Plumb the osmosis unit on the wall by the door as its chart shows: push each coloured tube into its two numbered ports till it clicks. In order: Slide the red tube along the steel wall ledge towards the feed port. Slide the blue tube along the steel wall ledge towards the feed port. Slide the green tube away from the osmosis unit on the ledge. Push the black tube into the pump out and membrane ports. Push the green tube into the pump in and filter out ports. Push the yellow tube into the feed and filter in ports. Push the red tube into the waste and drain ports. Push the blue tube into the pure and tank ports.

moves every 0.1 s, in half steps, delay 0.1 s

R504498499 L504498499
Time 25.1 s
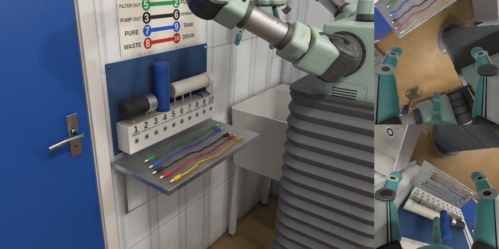C523 R569553574500600500438500422142t500418647i571541647m429541647e622497621 L561539512500600500562500578142t500582647i571459647m429459647e516507466

B500504500
B498514499
B497528497
B495541495
B495551494
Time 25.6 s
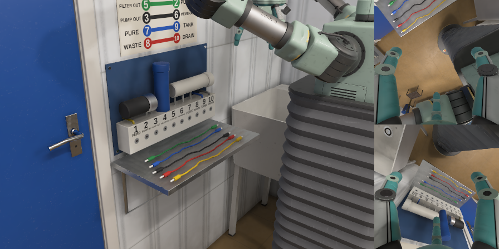C523 R564553566500600499437499422142t500418647i571541647m429541647e617497612 L556539504500600500563500578142t500582647i571459647m429459647e511507458

B494556494
B494557494
B494553495
B495545495
B496533496
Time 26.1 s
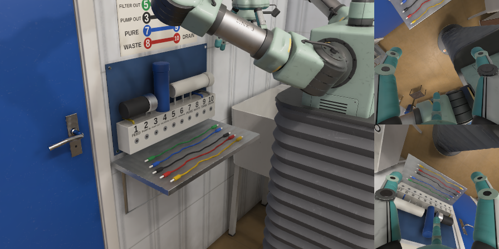C523 R550553544501600501436501423142t500418647i571541647m429541647e605497591 L541539482500600501564499577142t500582647i571459647m429459647e496507439

B498519498
hold
hold
hold
hold
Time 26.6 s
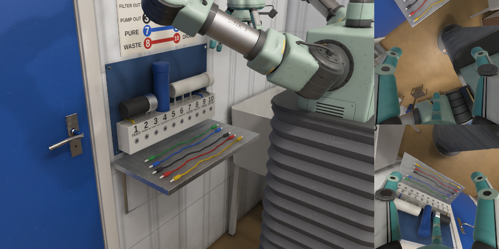C523 R549553543500600500435500424142t500418647i571541647m429541647e603498587 L540539481500600500564500576142t500582647i571459647m429459647e493507436

hold
hold
hold
hold
hold
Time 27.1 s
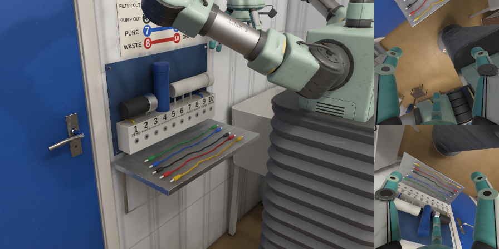C523 R548553541500600500435500424142t500418647i571541647m429541647e603497587 L539539479500600501564500577142t500582647i571459647m429459647e493507435

hold
hold
R505502497498498499500
R508508496492494498500e505504506
R514516496485490495500e513506512 L503498497
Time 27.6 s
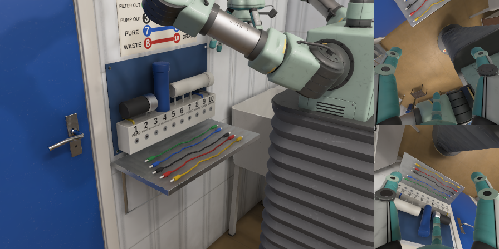C523 R549554542501600498436499423142t500418647i571541647m429541647e603498587 L539539480500600500564500577142t500582647i571459647m429459647e493507435

R520524496477484495500e523508520
R527530494468482494500e529512526
R530536491459480497500e536516532
R531538487450482499500e543518537
R531536483442486503500e550520541
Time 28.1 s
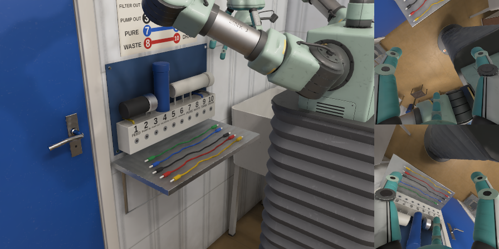C523 R553560540505598479445485418142t500418647i571541647m429541647e609499592 L539539480500600500564500577142t500582647i571459647m429459647e493507435

R525530481437490507500e556524543
R519524481433498514500e560526542
R507518485433508521500e564530543
R497512495435518526500e566532542
R486506506439528527500e565534540
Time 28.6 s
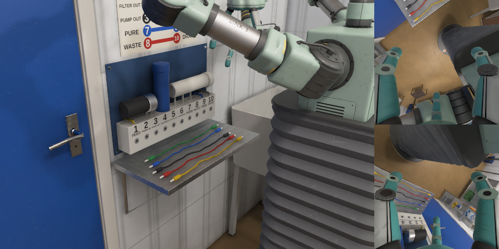C523 R555564535495578437449444435142t500418647i571541647m429541647e620504599 L539539480500600500564500577142t500582647i571459647m429459647e493507435

R477506518447536529500e564534535
R471508531454542527500e560532530
R470510543462546526500e559532527
R471514552471546520500e553530523
R476516555478544516500e546528519
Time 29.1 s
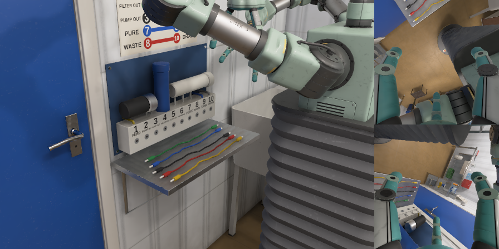C523 R549566541467556424448422466142t500418647i571541647m429541647e633509605 L539539480500600500564500577142t500582647i571459647m429459647e493507435

R482518551486538512500e538522514
R487516542491530510500e528518511
R493510529494522506500e518514508
R497506516
R500502506
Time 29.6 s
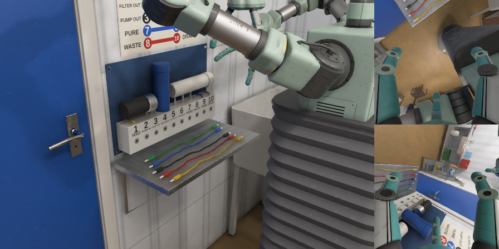C523 R546568549449547428448416482142t500418647i571541647m429541647e639513607 L539539480500600500564500577142t500582647i571459647m429459647e493507435

hold
hold
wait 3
R504494495
hold
hold
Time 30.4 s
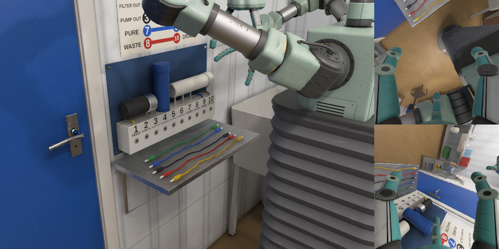C523 R546568549448547429448416483142t500418647i571541647m429541647e639513607 L539539480500600500564500577142t500582647i571459647m429459647e493507435

hold
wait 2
R498496499501502503500
R492494499502504507500
R484488499503506511500e494504500
R475486500503510518500e493506502
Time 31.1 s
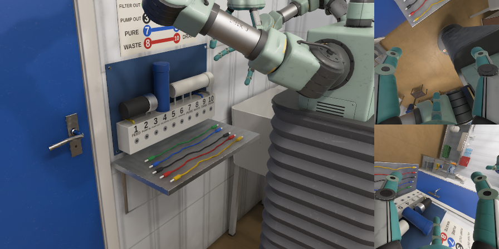C523 R544567549445546430451415483142t500418647i571541647m429541647e639513607 L539539480500600500564500577142t500582647i571459647m429459647e493507435

R465482506505514523500e493506502
R457482511509520526500e493506502
R452484518512526529500e492512504
R450488526517530526500e492512504
R453496535522534524500e494516506
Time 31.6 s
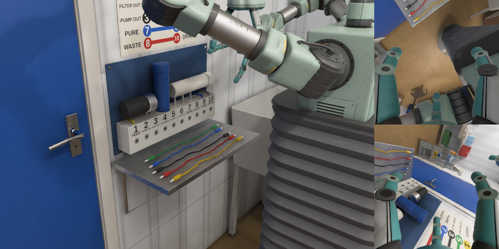C523 R536565552430540440462409483142t500418647i571541647m429541647e639514608 L539539480500600500564500577142t500582647i571459647m429459647e493507435

R459508544528536517500
R471522552534536511500e496520507
R482536555542534501500e494518506
R501550557547532492500e494518505
R518562554550526480500e492514504
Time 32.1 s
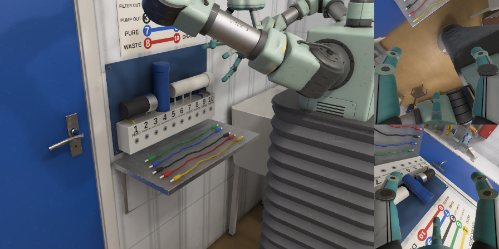C523 R529570564417547470462413469142t500418647i571541647m429541647e638517609 L539539480500600500564500577142t500582647i571459647m429459647e493507435

R537574549551520470500e492514504
R551578544551512464500e492514504
R564578535549504457500e492512504
R574574526546496454500e492512504
R578568519540490452500e489508501
